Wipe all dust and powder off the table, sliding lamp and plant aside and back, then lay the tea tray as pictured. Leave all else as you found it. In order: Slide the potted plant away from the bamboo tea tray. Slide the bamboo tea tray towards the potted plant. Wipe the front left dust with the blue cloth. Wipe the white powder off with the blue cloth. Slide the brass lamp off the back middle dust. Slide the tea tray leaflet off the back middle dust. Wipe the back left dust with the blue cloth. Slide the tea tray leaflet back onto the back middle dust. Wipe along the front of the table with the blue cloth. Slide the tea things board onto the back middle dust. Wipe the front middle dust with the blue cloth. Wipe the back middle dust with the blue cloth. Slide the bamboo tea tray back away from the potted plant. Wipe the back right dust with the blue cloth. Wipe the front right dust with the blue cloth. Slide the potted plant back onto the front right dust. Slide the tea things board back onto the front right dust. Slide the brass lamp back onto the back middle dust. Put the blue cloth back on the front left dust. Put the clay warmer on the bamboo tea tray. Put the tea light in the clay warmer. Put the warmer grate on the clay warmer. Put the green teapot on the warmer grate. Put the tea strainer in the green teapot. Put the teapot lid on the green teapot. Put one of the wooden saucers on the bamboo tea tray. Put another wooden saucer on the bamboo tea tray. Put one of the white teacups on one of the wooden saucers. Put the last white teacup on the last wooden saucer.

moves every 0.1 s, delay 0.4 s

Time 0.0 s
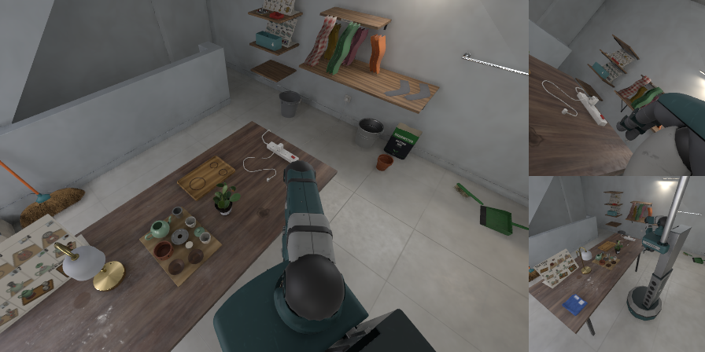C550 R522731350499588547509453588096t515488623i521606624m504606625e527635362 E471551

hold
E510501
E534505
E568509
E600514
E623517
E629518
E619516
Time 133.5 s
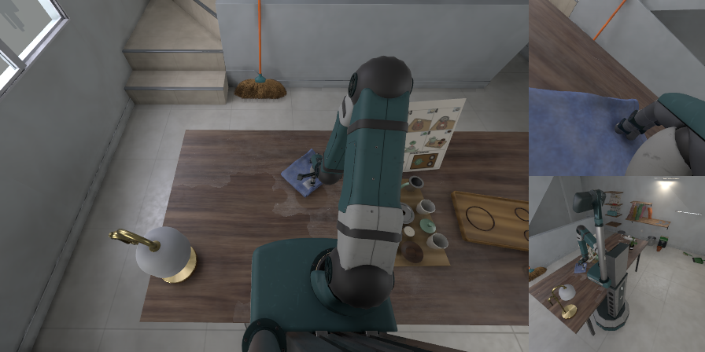C560 R550706374500600502510498599096t513493623i521602625m504607625e548566335 E500560

R476502465499492500500t502499500m501497502
R499502479499500500500t502499500i501501500m501496502
R525502493498509501500i501500500m501495502
R544503503498515501500m500494501
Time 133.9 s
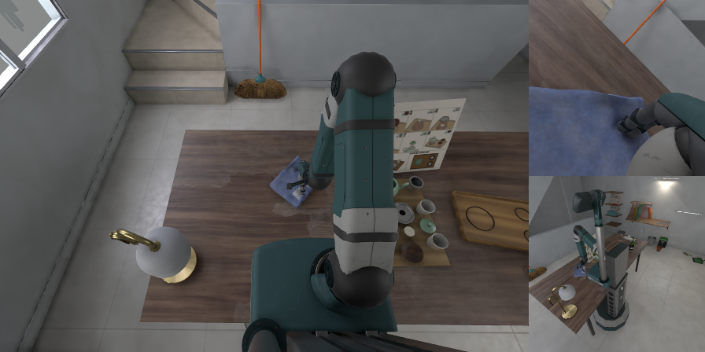C560 R534706360500600498495503600096t514493623i520607624m504609624e538564334 E500560

R551503511499516500500
R545502524499513500500i500501500
R534502538498508500500m498497501
R521502549
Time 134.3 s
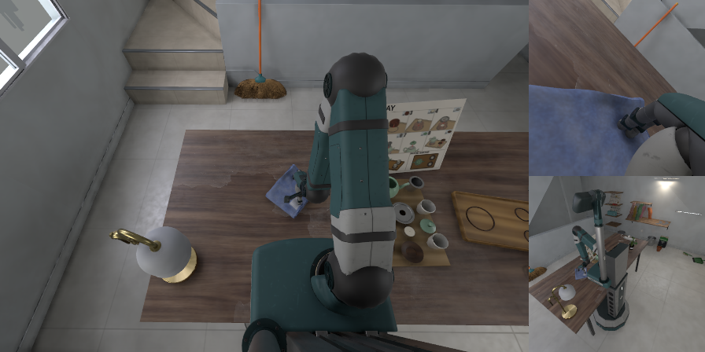C560 R538706354500600498499502600096t516493623i522607624m506608626e544565335 E500560

R511502555
R505503558499499500500m498501500
R502503558499498500500m499502500
R501502558m499503500
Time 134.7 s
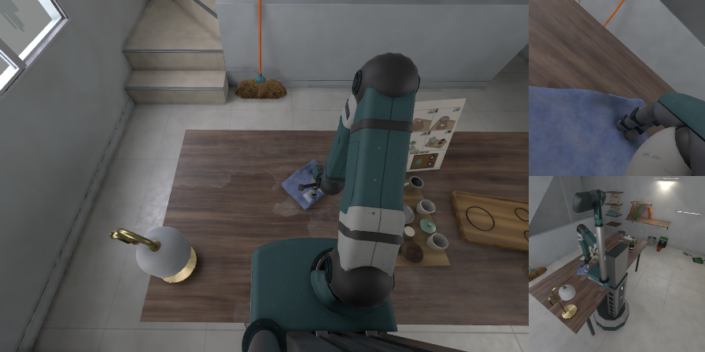C560 R553706366499600498514503599096t516492623i521605624m505603626e553565334 E500560

R501503558499499500500m500504500
R500503559499499500500m500504500
R500502556499499500500m500504500
R500503545499499500500m500504500
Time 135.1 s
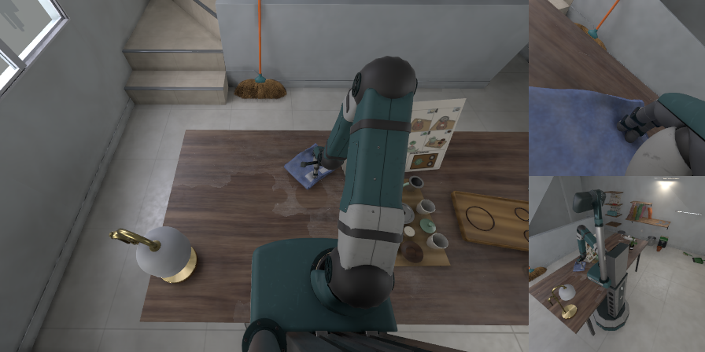C560 R555706390500600497513503599096t516492623i521606624m504603626e552569337 E500560

R499503532t499501500
R499503518i500499500m500504499
hold
hold
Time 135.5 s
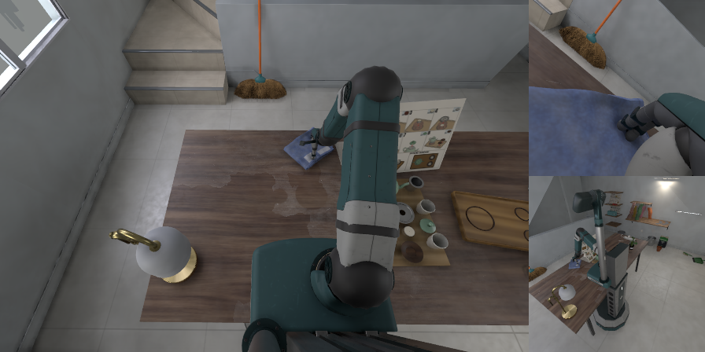C560 R556706413500600497511503599096t516492623i521607624m504605626e551577341 E500560

Rt500501500
Ri500498501m500503500
R499502500
hold
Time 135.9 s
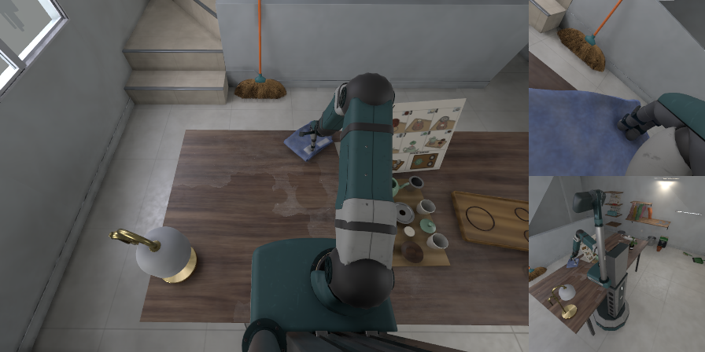C560 R556706419500600497511503599096t515492623i521607623m504606625e551580342 E500560

Rt501501500i501498500
Ri501497500
Rt501501501i501497501
Rt501501501i500496502m501503501
Ri500494502
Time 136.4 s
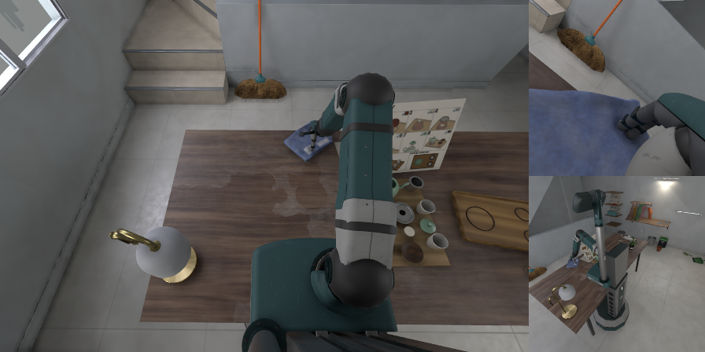C560 R556706419500600497511503599096t515492623i521606624m504607625e551580342 E500560

Ri500493502
Rt501500500i500493502m500502500
Ri500494501
Ri499494501m500502499
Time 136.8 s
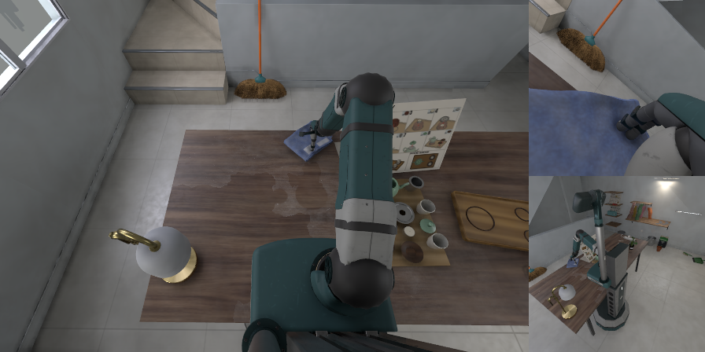C560 R556706419500600498511503599096t516492624i521604625m504607626e551579342 E500560

hold
R499503494i499495501
R499503480i500495501
R499503464i500494502
R499503450499501500500i500493502m500499500
R499503443t499499499
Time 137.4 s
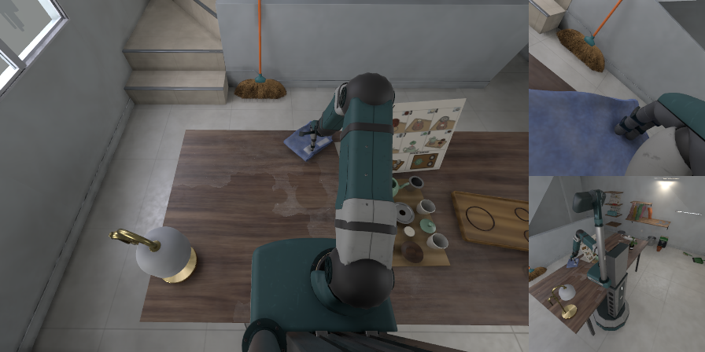C560 R556706419500600498511502599096t516492623i521599625m504607625e551579342 E500560

R499503441498501500500m499498500
R499503440498502501500
R499503440t500501501
R499503440498502500500t500501501i500496501m500499501
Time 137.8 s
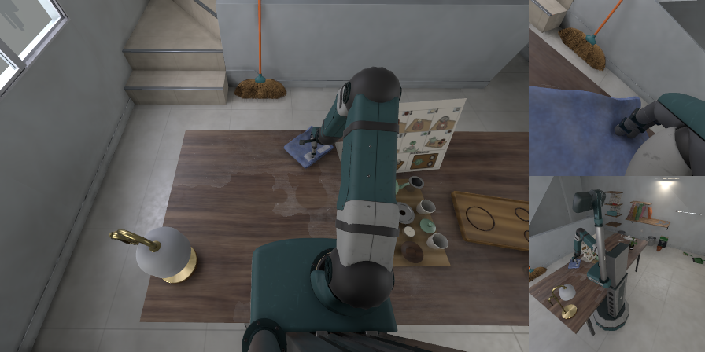C560 R555706404500600499512501599095t517493624i521598626m505608625e552571338 E500560

R499503441
R496503445t500499500m500498501
R489503457497499500500t500499499i501497500
R482503477498496500500
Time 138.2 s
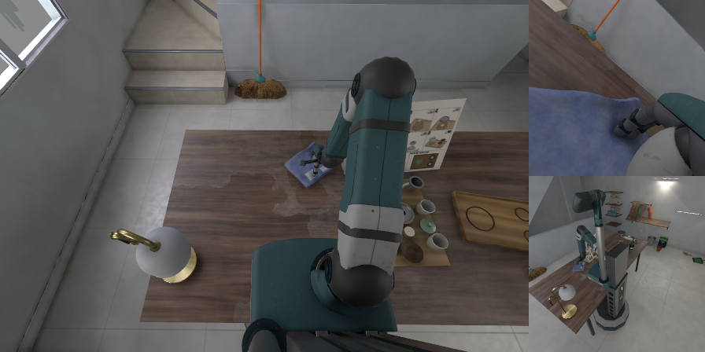C560 R555706380500600499514501599094t516493623i520597626m504607625e553566335 E500560

R474503504498493500500i501498500
R473503529498492500500
R482503547498495500500t501500500m500499500
R492503555
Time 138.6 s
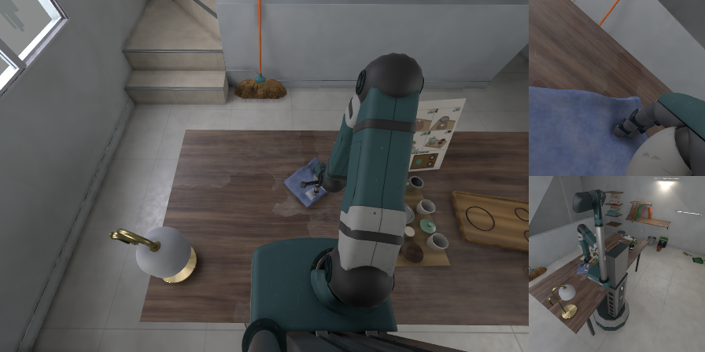C560 R552706361500600498513502599094t515493623i521598626m504607625e551564334 E500560

R497503558498499500500t501500500m500502500
R498503558
R499503558m500504500
R499503558499500500500
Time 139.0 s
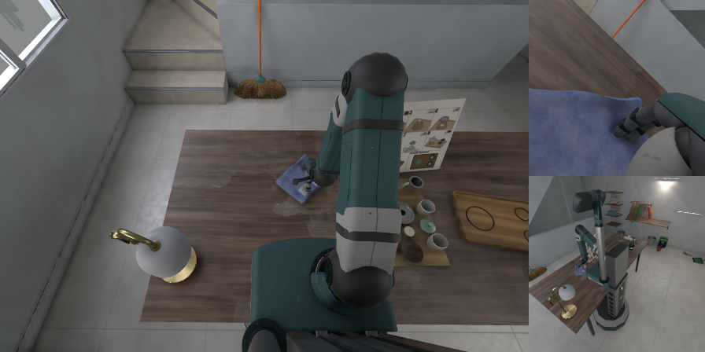C560 R545706371500600498505502600092t515492623i521595626m504604625e547565335 E500560

R500503557m500505500
R503503551
R512503536499502500500m500505500
R518503519499504500500
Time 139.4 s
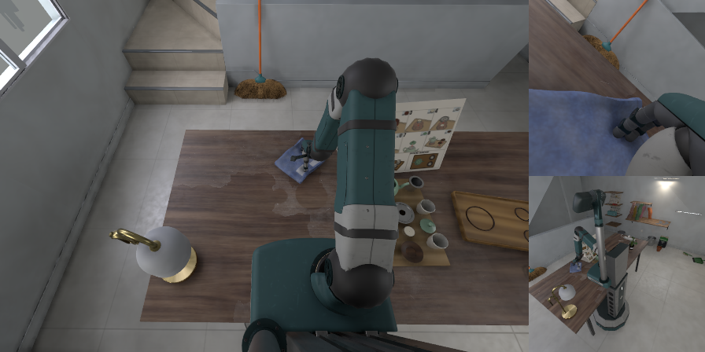C560 R544706398500600497504503600092t516492623i521595626m504604625e546571339 E500560

R517503503i500499500
R504503495499501500500
R480503494499496500500i499497501
R460503497499492500500i499495501
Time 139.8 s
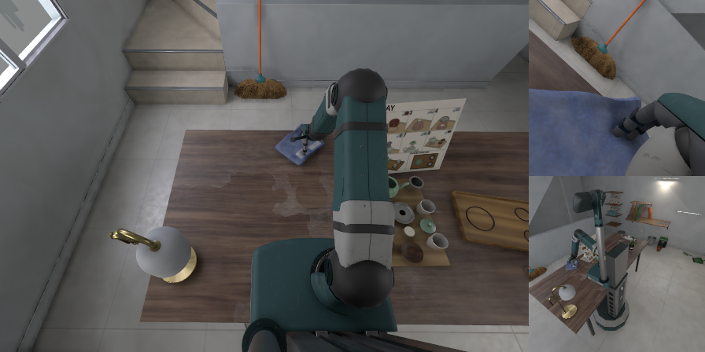C560 R547705416500600497505503600094t516492623i522597626m505606626e548578342 E500560

R447503499499490500500
R442503499498490500500i500495501m500500499
R439503499498489500500i501496501
R438503500499489500500i501496501
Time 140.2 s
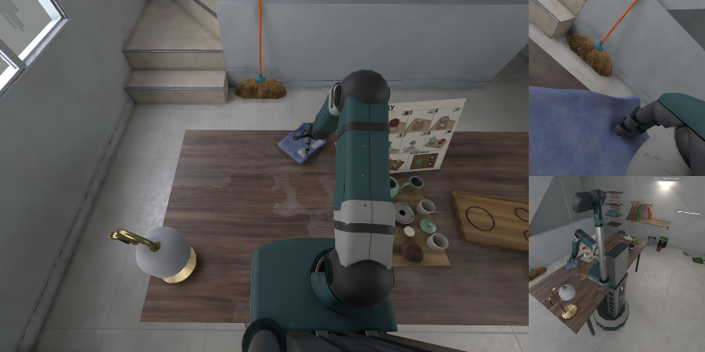C560 R546706415500600498505502600096t516492623i521599626m504609625e546577342 E500560

R438503500499489500500i501496501m501501500
R438503499498489500500
R437503500498490500500i502497501m501501501
R438503500499490500500
